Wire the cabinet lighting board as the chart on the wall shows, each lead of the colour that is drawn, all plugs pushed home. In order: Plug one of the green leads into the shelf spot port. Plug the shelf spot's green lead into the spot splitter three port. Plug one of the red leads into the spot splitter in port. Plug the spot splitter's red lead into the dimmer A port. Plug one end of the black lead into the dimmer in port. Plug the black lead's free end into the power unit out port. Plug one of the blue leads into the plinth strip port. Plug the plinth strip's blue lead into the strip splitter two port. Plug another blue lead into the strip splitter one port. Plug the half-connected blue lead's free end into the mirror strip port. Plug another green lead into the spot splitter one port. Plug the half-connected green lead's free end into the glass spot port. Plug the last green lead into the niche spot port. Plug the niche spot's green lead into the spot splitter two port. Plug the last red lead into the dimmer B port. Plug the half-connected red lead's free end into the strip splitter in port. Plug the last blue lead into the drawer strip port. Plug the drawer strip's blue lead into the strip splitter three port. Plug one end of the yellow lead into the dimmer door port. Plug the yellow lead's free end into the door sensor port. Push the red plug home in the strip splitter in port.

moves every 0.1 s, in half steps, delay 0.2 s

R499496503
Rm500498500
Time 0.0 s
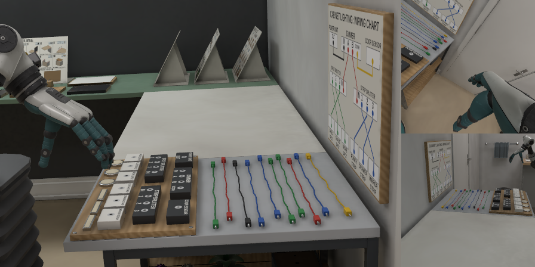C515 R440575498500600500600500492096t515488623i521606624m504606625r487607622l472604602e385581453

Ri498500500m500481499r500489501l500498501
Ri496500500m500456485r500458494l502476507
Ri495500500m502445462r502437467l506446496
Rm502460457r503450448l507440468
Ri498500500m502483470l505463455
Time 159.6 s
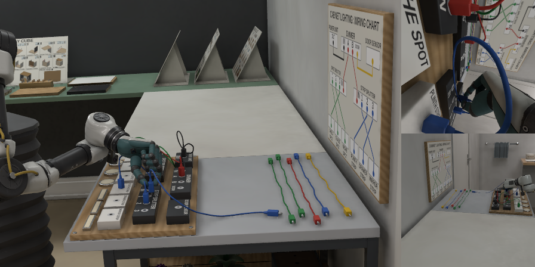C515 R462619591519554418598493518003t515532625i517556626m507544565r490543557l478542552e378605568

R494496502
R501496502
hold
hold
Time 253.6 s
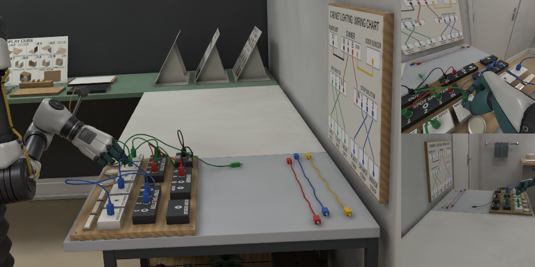C515 R440616629551574544565500424001t516536624i516559626m507545564r490543556l478542551e388601552

hold
Rl501499501
hold
hold
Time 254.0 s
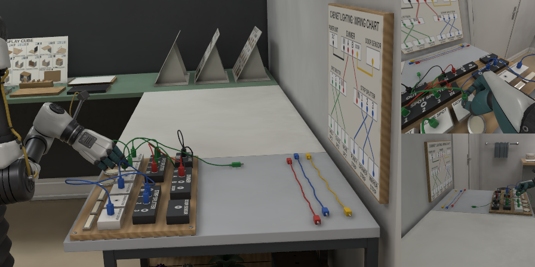C515 R440617629551574544565500424002t515535625i516558626m507545564r490542557l478542552e388601552

hold
hold
R499498503
hold
hold
R499498503
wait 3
R499504503501500497500
R497510503501500496500
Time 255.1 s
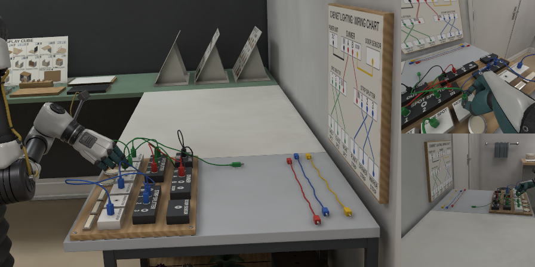C515 R440618629551574544565500424002t515535625i516558626m507545564r490542557l479541552e388601552

R497512503501500496500
R499508503
R498504501
R498504501
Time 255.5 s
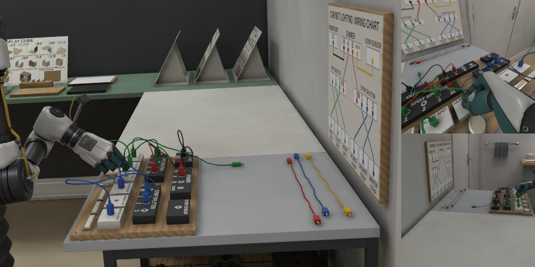C515 R440619630553573544565499424002t515535625i516558626m507545564r490542557l479541552e387601552

R498504501
R498504501
R498504501
R496504501
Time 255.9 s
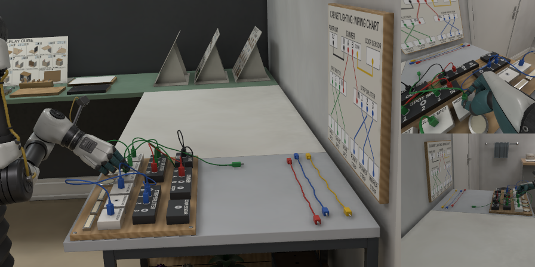C515 R440621630553573544565499424002t515535625i516558626m507545564r490542557l479541552e387601552

R496504501
Rt501510497i502489496
Rt501511497i502488496l500501500
Rt501513496i502487495m500500499r500501499l500501499
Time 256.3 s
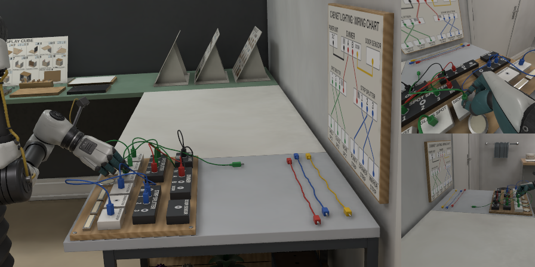C515 R440621630553573544565499424002t515535625i516558626m507545565r490542557l479541552e387601552

Rt501514496i502486495
Rt502515495i503484494
Rt502516495m499500499r500500499
Ri503484494
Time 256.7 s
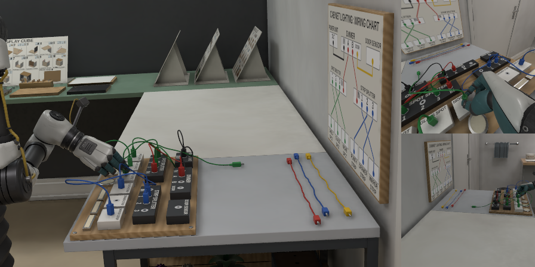C515 R440621630553573544565499424001t515535625i516557626m507545564r490543557l478542551e387601551

Rt501516495m500500499
hold
R498502501t502523491i503477490
R498504501t503526489i504474488
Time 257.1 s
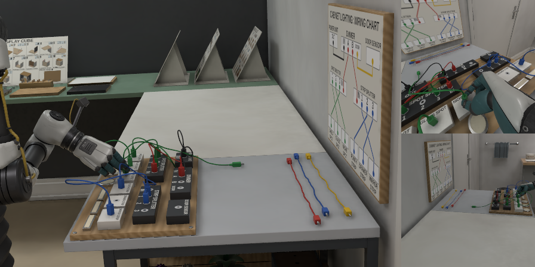C515 R440622630553573544565499424001t515535625i517558626m506545563r490543556l478542551e387601551

R498508501i504473488
R498510501t503526489
R496512501
R497514503
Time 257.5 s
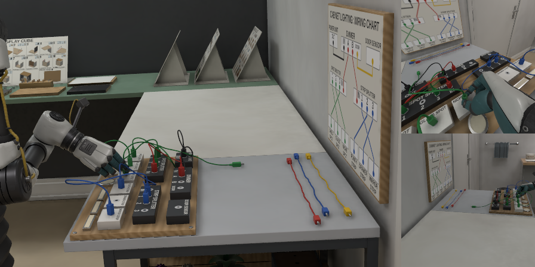C515 R440622630553572544565499424000t515536624i516558626m507545563r490543556l478542551e387601551

R497516503
R499518503
R499518503
R499518504
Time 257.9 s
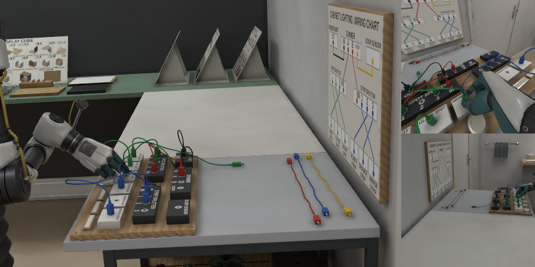C515 R440623630554572544565499424000t516536624i516558626m507545563r490543556l478542551e386601551

R498512507
R496510506
R495510504
R494510502
hold
